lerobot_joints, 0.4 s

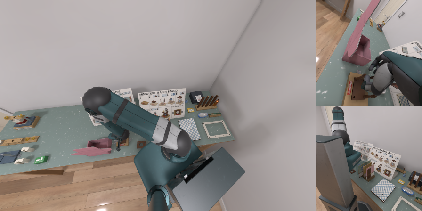R joints -39 55 128 -40 0, 385 285 92, 0 0 -100, 77 63 0, 9, tips 18 30 107, 18 65 108, 6 44 74. Torso joints 828. Base. Head -32 56. Camera 0 135 948, 48 -30 -83, -53 -85 0
{"j1.pos": -39.2, "j2.pos": 54.8, "j3.pos": 128.1, "j4.pos": -39.8, "j5.pos": -0.1, "grip.pos": 10, "thumb_x.pos": 17.7, "thumb_y.pos": 29.9, "thumb_z.pos": 106.5, "index_x.pos": 18.0, "index_y.pos": 64.6, "index_z.pos": 107.6, "middle_x.pos": 6.2, "middle_y.pos": 43.7, "middle_z.pos": 73.6, "t1.pos": 828.0, "forward.pos": 0.0, "left.pos": 0.0, "turn_left.pos": 0.0, "pan.pos": -32.3, "tilt.pos": 55.8}

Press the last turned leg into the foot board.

{"j1.pos": -38.7, "j2.pos": 52.1, "j3.pos": 129.8, "j4.pos": -38.8, "j5.pos": -0.1, "grip.pos": 9, "thumb_x.pos": 17.7, "thumb_y.pos": 29.6, "thumb_z.pos": 106.1, "index_x.pos": 18.2, "index_y.pos": 64.0, "index_z.pos": 107.7, "middle_x.pos": 6.3, "middle_y.pos": 43.8, "middle_z.pos": 73.8, "t1.pos": 828.2, "forward.pos": 0.2, "left.pos": 0.0, "turn_left.pos": 0.0, "pan.pos": -32.3, "tilt.pos": 55.8}
